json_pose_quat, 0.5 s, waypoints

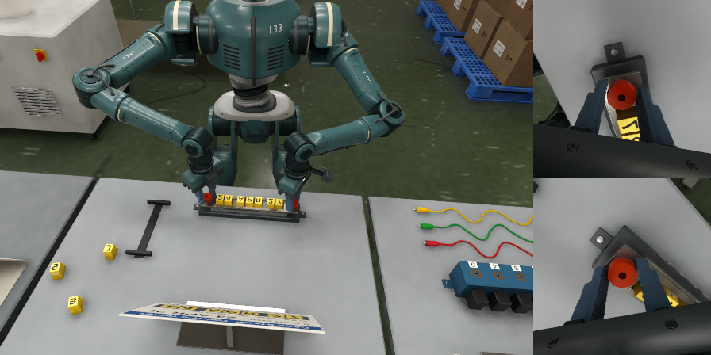R 413 -139 55, -1 1 -100, -74 67 1, 33. L 439 113 55, 1 0 -100, 85 -52 1, 33. Base. Camera 1100 9 822, -71 3 -71, 2 100 2
{"right": {"position": [0.413, -0.139, 0.055], "rotation": [0.004, 0.406, -0.914, -0.006], "gripper": 0.033}, "left": {"position": [0.439, 0.113, 0.055], "rotation": [0.005, 0.873, 0.487, 0.005], "gripper": 0.033}, "base": [0.000, 0.000, 0.000]}

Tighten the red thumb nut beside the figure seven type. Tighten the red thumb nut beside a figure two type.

{"right": {"position": [0.413, -0.139, 0.056], "rotation": [0.004, 0.406, -0.914, -0.005], "gripper": 0.023}, "left": {"position": [0.439, 0.114, 0.056], "gripper": 0.024}}
